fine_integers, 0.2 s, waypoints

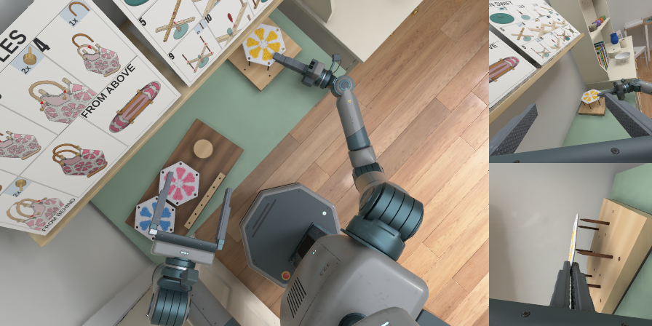R 526 -560 88, 99 13 0, 0 0 -100, 4. L 465 -63 479, 35 -89 -29, -92 -27 -27, 128. Camera 382 -136 1201, 3 -4 -100, -84 -54 -1
52568,-56045,8815,-12640,11108,-11129,376,46520,-6307,47853,15996,-14771,14458,12800

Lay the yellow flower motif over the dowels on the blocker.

52464,-56021,8061,-12634,11115,-11140,0,46515,-6324,47855,15984,-14768,14475,12800
